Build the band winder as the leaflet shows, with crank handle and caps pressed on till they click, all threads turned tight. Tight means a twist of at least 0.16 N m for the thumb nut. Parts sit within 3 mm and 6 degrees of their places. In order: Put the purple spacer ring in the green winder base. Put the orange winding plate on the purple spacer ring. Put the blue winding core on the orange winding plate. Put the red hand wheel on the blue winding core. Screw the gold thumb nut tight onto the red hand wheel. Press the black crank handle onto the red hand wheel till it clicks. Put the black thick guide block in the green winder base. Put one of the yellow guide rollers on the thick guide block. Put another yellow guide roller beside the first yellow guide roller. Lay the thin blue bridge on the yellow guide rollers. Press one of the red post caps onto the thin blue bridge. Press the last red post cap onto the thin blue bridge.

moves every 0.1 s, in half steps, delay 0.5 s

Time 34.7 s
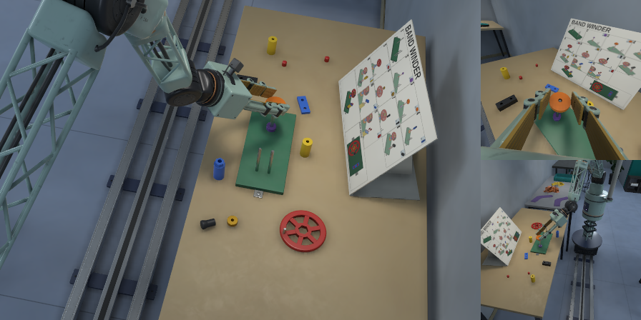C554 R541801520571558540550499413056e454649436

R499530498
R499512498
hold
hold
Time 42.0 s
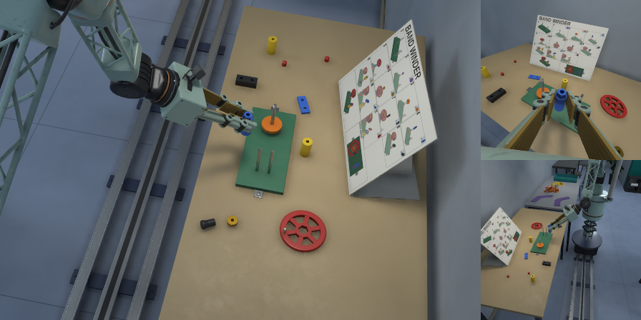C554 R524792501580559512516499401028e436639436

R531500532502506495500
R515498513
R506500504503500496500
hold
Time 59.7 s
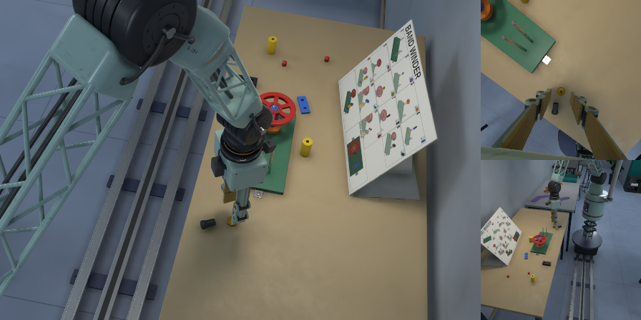C554 R516814444500600500534500406052e473627401

R501552497
R501560497
R500548500
R500530500
R500512500
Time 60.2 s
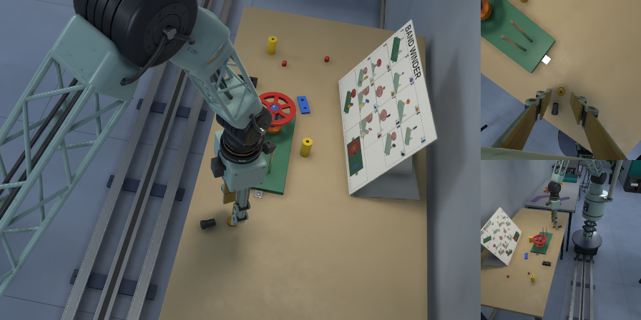C554 R516817444500600500534500406052e475629402

hold
hold
hold
hold
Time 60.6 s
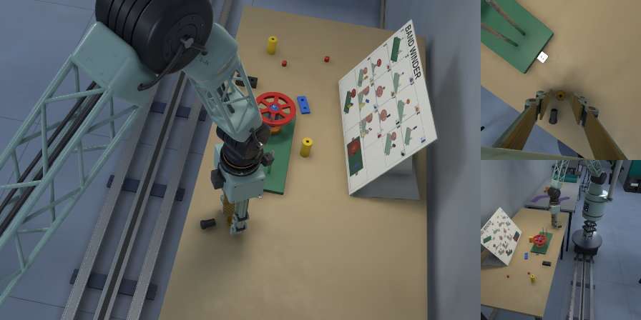C554 R516827444500600500534500406052e479636406

R500500500500502500460
R500500500500502500460
R500500500500500500460
hold
R500500500500500500460
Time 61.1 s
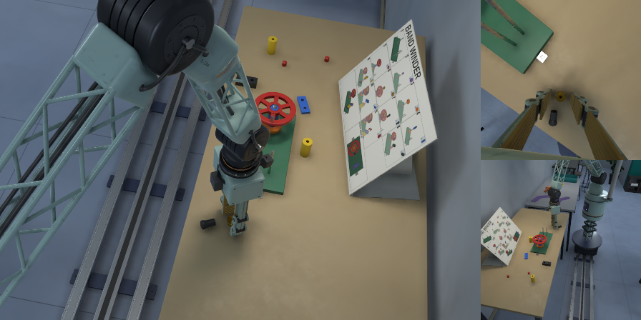C554 R516827444500600500534500406052e479637406

R500500500500500500471
hold
hold
hold
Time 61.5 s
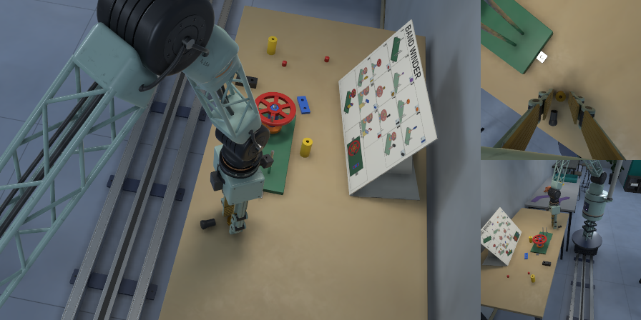C554 R516827444500600500533500406028e479637406

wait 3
R501486502
R503468505
R509450527500498500500
R519440553500496500500
R526436572498494501500
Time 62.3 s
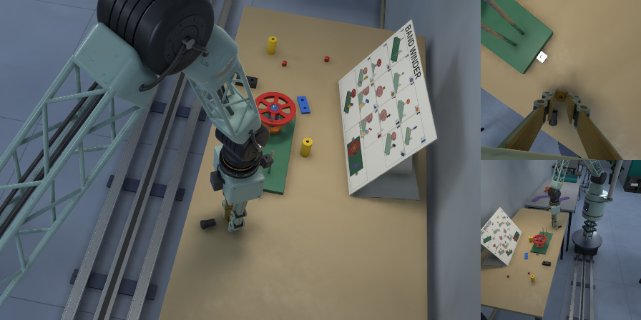C554 R516827444500600500533500406026e479637406

R529436577498494501500
R530436581502494499500
R530438581504494498500
R531440583504494498500
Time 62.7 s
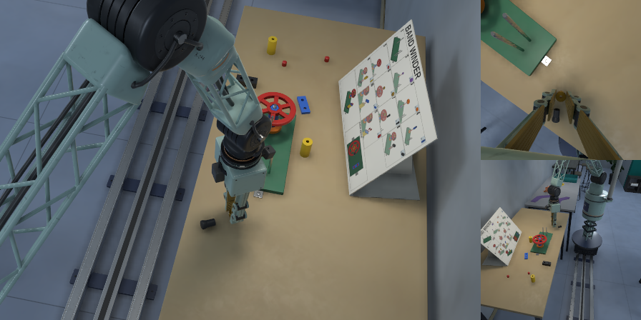C554 R518818449500600500534500406026e475632405

R529444584502496499500
R532452589502496499500
R536462592502494499500
R537476595502494499500
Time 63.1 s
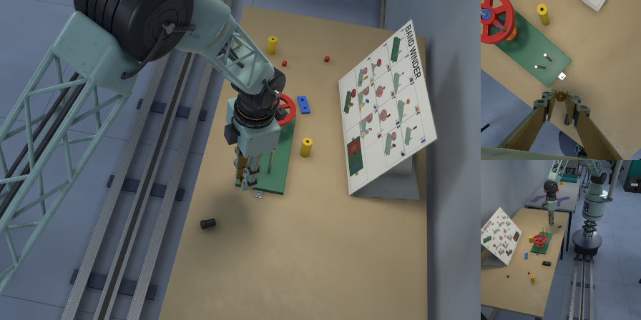C554 R524804466500600499539499408026e472632408

R536486598504494498500
R537498600504494498500
R537504600504494498500
R536512596505496497500
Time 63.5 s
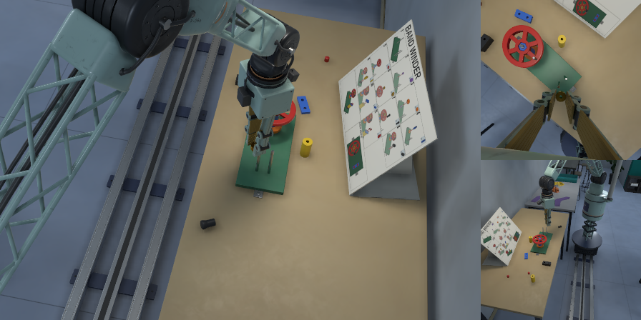C554 R530793484499600499542499409026e471637414

R532518589505496497500
R524520568505496496500
R516520543
R507512519
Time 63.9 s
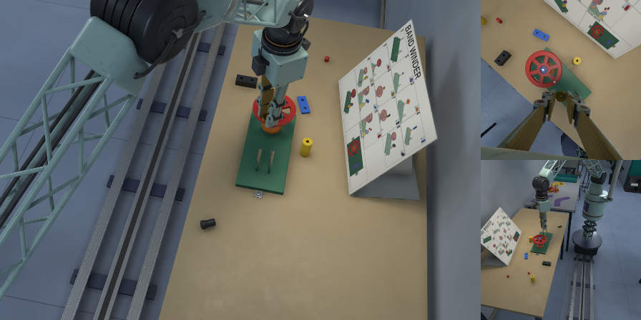C554 R538791505499600498546499411026e475652424

hold
hold
hold
hold
